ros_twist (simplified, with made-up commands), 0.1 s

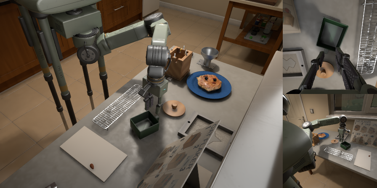R 696 -7 95, 0 0 -100, -100 -10 0, 33. Base. Camera 1089 -464 711, -53 52 -67, 69 72 1

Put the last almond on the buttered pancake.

twist: {linear: {x: 0.000, y: -0.240, z: -0.001}, angular: {x: -0.01, y: -0.03, z: -0.22}}
gripper: {position: 0.034}
cmd_vel: {linear: {x: 0.000, y: 0.000}, angular: {z: 0.00}}
